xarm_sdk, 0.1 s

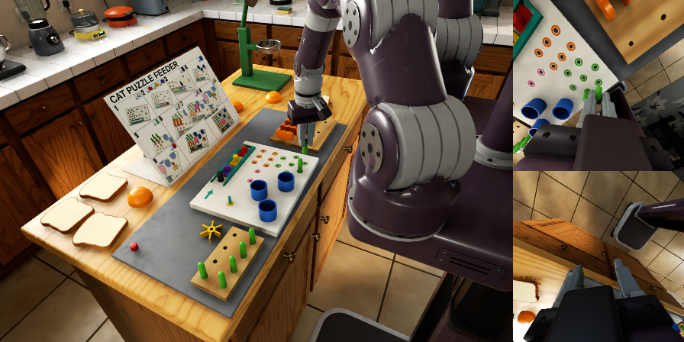R 170 -416 134, 0 1 -100, -63 77 1, 58. L 336 -170 109, 0 0 -100, -77 -64 0, 13. Base. Camera 56 564 640, 41 -66 -63, -87 -48 -6
right.set_servo_cartesian([170.4, -416.3, 133.7, 179.4, 0.2, -140.6])
right.set_gripper_position(521)
left.set_servo_cartesian([336.4, -169.8, 108.9, -180.0, -0.3, -50.1])
left.set_gripper_position(116)
base.move(0.0, 0.0, 0.0)

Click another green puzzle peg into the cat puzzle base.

right.set_servo_cartesian([170.3, -416.3, 133.7, 179.4, 0.2, -140.6])
left.set_servo_cartesian([336.2, -169.2, 105.5, -179.9, -0.3, -50.1])
left.set_gripper_position(0)
